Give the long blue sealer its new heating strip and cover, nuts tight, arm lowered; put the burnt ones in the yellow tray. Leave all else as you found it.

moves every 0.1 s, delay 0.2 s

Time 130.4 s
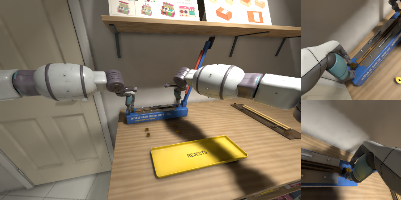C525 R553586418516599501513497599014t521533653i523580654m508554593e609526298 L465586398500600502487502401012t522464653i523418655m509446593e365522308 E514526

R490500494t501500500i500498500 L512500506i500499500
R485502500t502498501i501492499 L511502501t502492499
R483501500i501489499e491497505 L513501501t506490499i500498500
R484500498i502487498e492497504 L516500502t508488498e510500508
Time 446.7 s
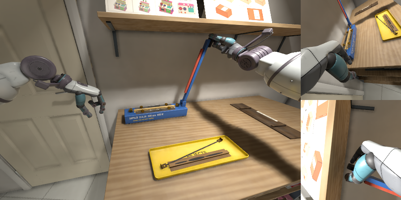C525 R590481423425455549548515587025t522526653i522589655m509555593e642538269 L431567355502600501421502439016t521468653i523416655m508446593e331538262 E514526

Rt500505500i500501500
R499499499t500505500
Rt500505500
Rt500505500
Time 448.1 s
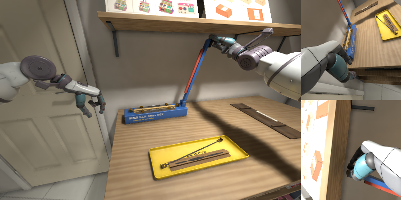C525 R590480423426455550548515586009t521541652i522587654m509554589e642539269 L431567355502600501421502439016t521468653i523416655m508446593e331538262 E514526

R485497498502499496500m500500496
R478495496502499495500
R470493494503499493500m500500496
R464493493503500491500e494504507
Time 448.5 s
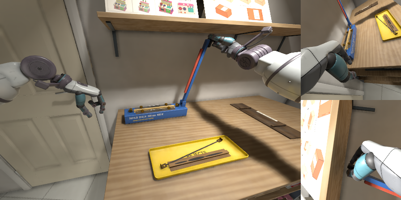C525 R587480423425458551551513585009t522541652i522587654m509554584e640544271 L431567355502600501421502439016t521468653i523416655m508446593e331538262 E514526

R458493491503500489500m500501497
R452494490503500488500
R446496489503501487500
R444498488503501485500m500501499e491497510
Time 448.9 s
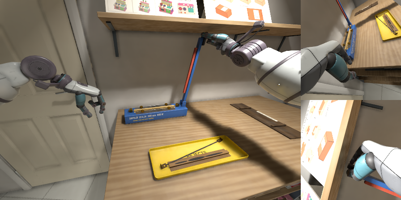C525 R573477419422467552555503584008t522542652i523585654m509555580e637548275 L431567355502600501421502439016t521468653i523416655m508446593e331538262 E514526

R444501489502501483500e494486507
R446503489501501482500e494480507
R445506488500501481500e493477508
R445509488499501481500e493474507
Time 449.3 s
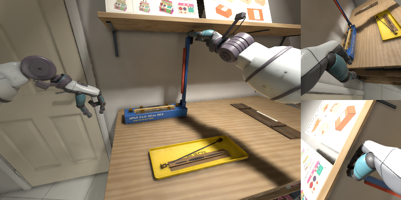C525 R550477414419483556558489581007t522542652i523583654m509556579e632546280 L431567355502600501421502439016t521468653i523416655m508446593e331538262 E514526

R446512489498500481500
R447514489498500480500
R448517489499500480500e487472510
R449520490499500480500e486473510
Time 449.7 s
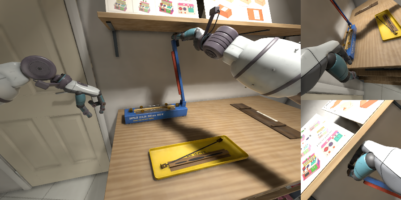C525 R528481409419505559556474579006t520543652i523583654m509556579e628538284 L431567355502600501421502439016t521468653i523416655m508446593e331538262 E514526

R450523490498500480500t506524491e485474510
R452525490497500480500e484474510
R453528491497499480500e480475512
R454530491497499480500e480476511
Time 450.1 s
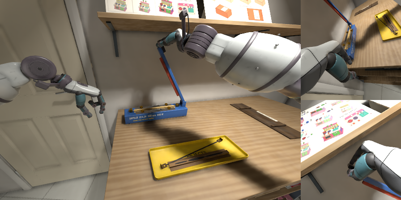C525 R508491404426526562549459577006t520543652i523582654m509556579e621529289 L431567355502600501421502439016t521468653i523416655m508446593e331539262 E514526

R456532491498498481500e479478511
R458535491499498483500e479487512
R460538492500498484500t508525491i503479494e478492513
R462541492500499484500e477493513
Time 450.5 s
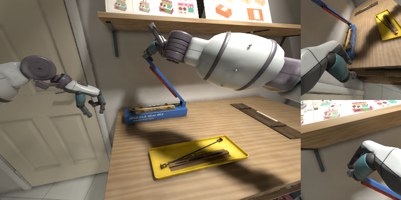C525 R490504400436545563537447576007t519541652i523582653m509556579e612523295 L431568355502600501421502439016t521468653i523416655m508446593e331538262 E514526

R465542493500499485500e476495513
R467543494500499485500e476498513
R469545494500499485500e475500513
R471548495499499485500e477502512
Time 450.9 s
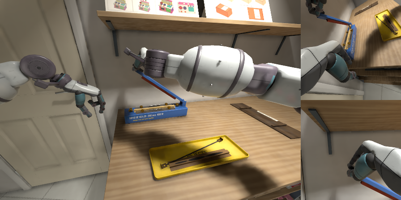C525 R475521396447554565525437573007t520541652i523582653m509556579e603524300 L431567355502600501421502439016t521468653i523416655m508446593e331538262 E514526

R474549496499499485500e477501511
R476552497500499485500e477504511
R479549498500500485500e478504510
R483547499499500486500t509526491e479505509
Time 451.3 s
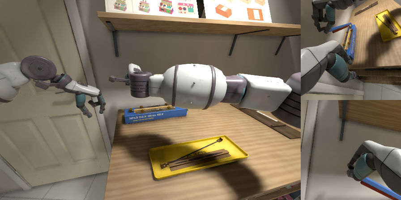C525 R464542394459561568511430570008t520541652i523582653m509556579e593527305 L431567355502600501421502439016t521468653i523416655m508446593e331538262 E514526

R486543500499500488500e480505508
R489537500499500490500e484502506
R492531501499500491500e486502505
R494524501498501493500e489503504
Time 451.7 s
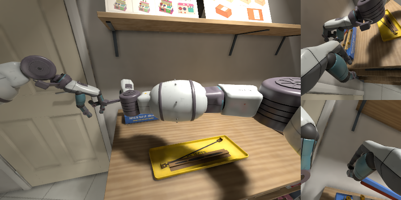C525 R458561393471565570498426567008t520541652i523581653m509556579e585531309 L431567355502600501421502439016t521468653i523416655m508446593e331538262 E514526

R496518502498501495500e491501503
R497511502
R498506503497501498500
hold
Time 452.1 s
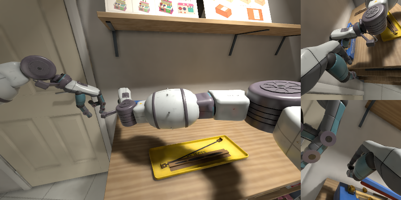C525 R456570393476565572492425566008t520540653i523581653m509556579e582533310 L431567355502600501421502439016t521468653i523416655m508446593e331538262 E514526

Rt509527490i502481494
hold
hold
R498506502497500498500t511540482i505470489
R497512502498501497500t512543480i506467487
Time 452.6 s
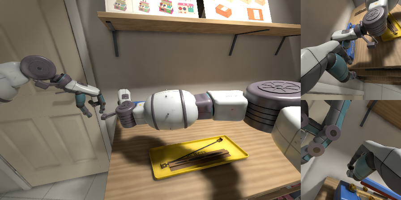C525 R456571393477566572491425566008t520540653i523581653m509556579e582532310 L431567355502600501421502439016t521468653i523416655m508446593e331538262 E514526

R497515502498501496500t511543479e493499502
R497516502497501496500e493499502
R497516502497501496500t511541480i506466486e493499502
R497519502496501496500e493500502
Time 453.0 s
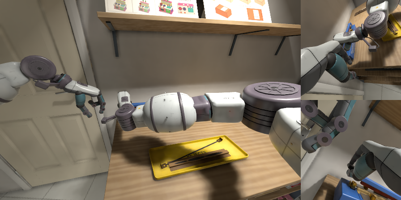C525 R456575393480565573488424564007t521542652i524582653m509556579e580534311 L431567355502600501421502439016t521468653i523416655m508446593e331538262 E514526

R497521503496501496500t511539481
R497522504495501496500t506537482i507462484
R497520504
hold
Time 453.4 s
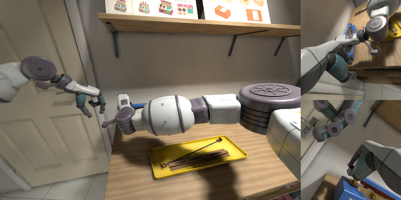C525 R456578393482564575485423562005t521545651i523584653m509556579e579536312 L431567355502600501421502439016t521468653i523416655m508446593e331539263 E514526

hold
hold
R498508504t505528488i505470490
R498505504494500499500t501510497i501489498
R498503503494500500500t500500499i499500500
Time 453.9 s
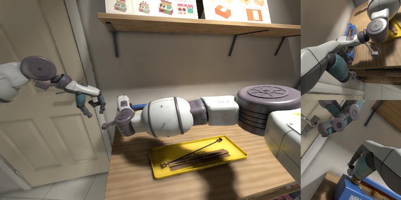C525 R456579393483564575485423562005t520545651i523584653m509556579e579536312 L431567355502600501421502439016t521468653i523416655m508446593e331539262 E514526

R499501503494500500500t500500499i499501500
R499500503495501500500i500501500
R500499503t501501500e499493500
R501498502497500501500t501500500i500502500e499494500
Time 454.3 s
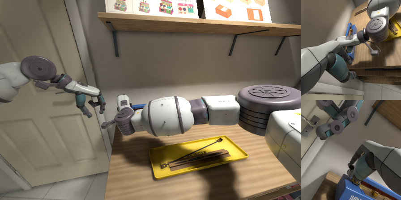C525 R456579392482566573485425565010t519541651i523586653m509556579e579535311 L431567355502600501421502439016t521468653i523416655m508446593e331538262 E514526

R501497501t502493501i500507501m500499504
R502497495t502487501i499510501m500500507
R504498486t502484501i499507501m500500507
R506499477t501490501i499502501m500500507e508497497
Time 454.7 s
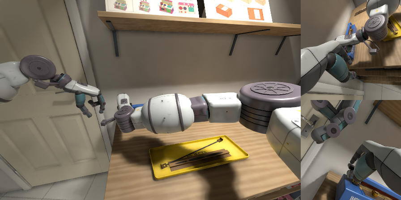C525 R456578392482568571486427566017t520536652i523591654m509555581e580533311 L431567355502600501421502439016t521468653i523416655m508446593e331538262 E514526

R507499470t500497501m500499506e511495496
R508493462i500498500m500499505e513492495
R510487457t500502500i500498500e515490494
R510480459i500497500m500500502e512486494
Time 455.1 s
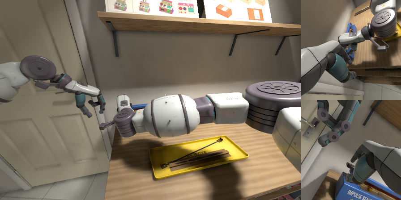C525 R458577381481568571486427567030t522524653i521595655m509555590e585532309 L431568355502600501421502439016t521468653i523416655m508446593e331538262 E514526

R509478463i500497500e510485494
R507481470i500497500e507487495
R505483477e504488496
R503491485e504490497
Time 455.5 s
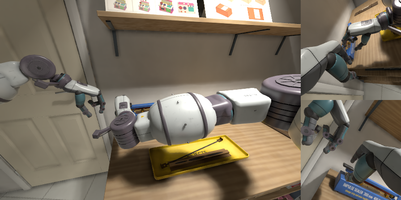C525 R462569365481568571486427567027t522526653i522592655m509554593e590526307 L431567355502600501421502439016t521468653i523416655m508446593e331538262 E514526

R502492491500500500500
hold
R500501498
hold
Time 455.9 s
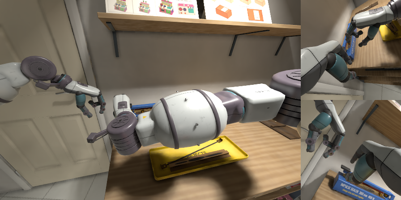C525 R464566359481568571486427567026t522526653i522591655m509554593e591525306 L431568356502600501421502439016t521468653i523416655m508446593e331539262 E514526

R500500500
hold
hold
hold
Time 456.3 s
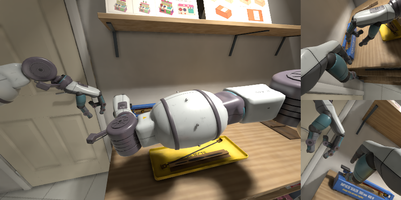C525 R464566359482568571486427567026t522526653i522591655m509554593e591525306 L431568355502600501421502439016t521468653i523416655m508446593e331539262 E514526

hold
hold
hold
hold
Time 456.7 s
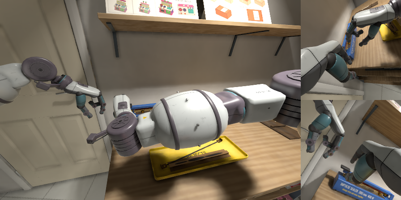C525 R464566359481568571486427567026t522526653i522591655m509554593e591525306 L431568355502600501421502439016t521468653i523416655m508446593e331539262 E514526

hold
hold
hold
hold
